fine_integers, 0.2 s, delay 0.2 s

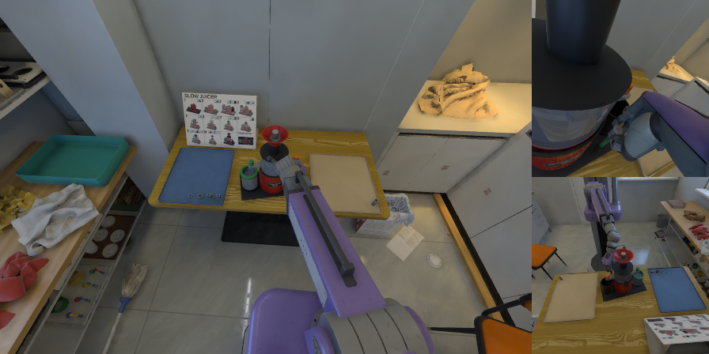R 660 120 875, 10 14 -99, 79 -61 0, 10, tips 15 34 122, 24 61 123, 6 57 123, -8 29 65, -17 30 58. Base. Head 5 52. Camera 31 178 1667, 61 5 -79, 9 -100 0
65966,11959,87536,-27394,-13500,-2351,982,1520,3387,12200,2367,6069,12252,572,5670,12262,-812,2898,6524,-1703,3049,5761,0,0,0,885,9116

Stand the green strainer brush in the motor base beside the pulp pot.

65939,11937,86193,-27396,-13510,-2355,0,1491,3996,12002,2348,5954,12249,598,5161,12047,-795,2924,6339,-1636,3060,5829,0,-17,0,866,9116
